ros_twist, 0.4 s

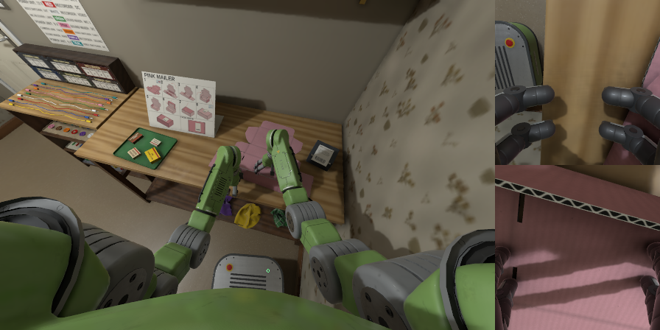R 557 -75 17, 2 2 -100, 2 100 2, 126, tips 18 -73 147, 18 75 146, -18 74 147, -18 -73 147. L 463 96 16, 2 -1 -100, 100 -9 2, 39, tips 18 28 131, 18 -28 130, -18 -28 131, -18 29 131. Base. Camera 99 5 781, 54 4 -84, 7 -100 0

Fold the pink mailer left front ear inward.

right_twist: {linear: {x: 0.001, y: 0.001, z: 0.000}, angular: {x: 0.00, y: 0.00, z: 0.00}}
right_gripper: {position: 0.118}
right_thumb: {thumb_x: 0.001, thumb_y: -0.002, thumb_z: -0.001}
right_index: {index_x: 0.000, index_y: -0.003, index_z: -0.001}
right_middle: {middle_x: 0.000, middle_y: 0.000, middle_z: 0.000}
right_ring: {ring_x: 0.000, ring_y: 0.000, ring_z: 0.000}
left_twist: {linear: {x: -0.025, y: -0.007, z: -0.006}, angular: {x: 0.00, y: 0.00, z: 0.00}}
left_gripper: {position: 0.040}
left_thumb: {thumb_x: 0.000, thumb_y: 0.000, thumb_z: 0.000}
left_index: {index_x: 0.000, index_y: 0.000, index_z: 0.000}
left_middle: {middle_x: 0.000, middle_y: 0.000, middle_z: 0.000}
left_ring: {ring_x: 0.000, ring_y: 0.000, ring_z: 0.000}
cmd_vel: {linear: {x: 0.000, y: 0.000}, angular: {z: 0.000}}
